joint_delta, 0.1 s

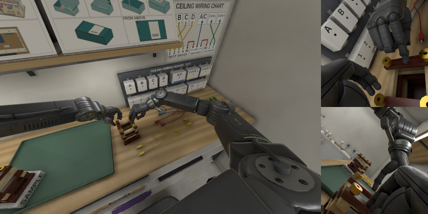R joints 61 40 -73 79 144 -57 -87, 517 -55 114, -4 60 -80, -6 80 60, 0, tips 17 37 67, 14 44 106, 5 37 62, -9 33 56, -18 32 50. L joints 107 27 -122 100 76 -33 42, 542 25 124, 0 0 -100, -74 67 0, 30, tips 13 -18 105, 20 -61 105, 5 -60 106, -8 -34 55, -18 -32 50. Torso joints 713. Base. Head -25 44. Camera 123 -33 568, 65 -30 -69, -42 -91 0

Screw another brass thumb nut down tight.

R494494494485493498492500t500500500i506470482m500499500r500500500l500500500 L499495501493507499494499t500500500i500500500m500500500r500500499l500500500 T499 B500500500
